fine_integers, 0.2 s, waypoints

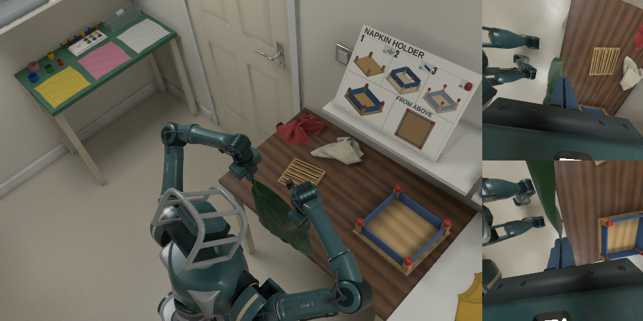R 351 -136 1087, 9 10 -99, 100 0 9, 2. L 351 135 1083, 10 6 -99, 99 1 10, 2. Base. Camera -169 -654 2369, 33 53 -78, 73 -67 -14
35124,-13566,108687,-22089,-22151,-2186,179,35145,13467,108349,21850,22036,1740,193,0,0,0

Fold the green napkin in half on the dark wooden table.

34716,-13575,108566,-22096,-22148,-2118,234,34774,13493,108180,21858,22036,1674,0,9,-5,0
